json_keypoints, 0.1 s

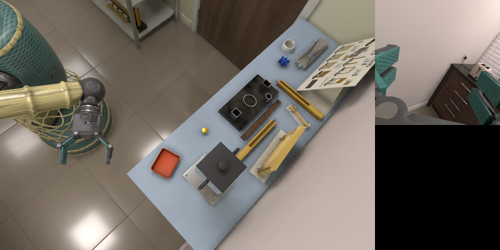R 637 -454 377, 20 -98 -7, -96 -21 18, 112. Base. Camera 918 -530 1091, -1 33 -94, 98 17 5
{"arm": {"points": [612.1, -337.0, 385.7, 700.0, -440.0, 365.6, 573.3, -468.2, 388.9]}, "base": [0.0, 0.0, 0.000]}

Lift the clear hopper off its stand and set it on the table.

{"arm": {"points": [610.5, -336.8, 386.5, 698.5, -439.8, 366.6, 571.7, -468.1, 389.8]}, "base": [49.6, 0.8, 0.035]}
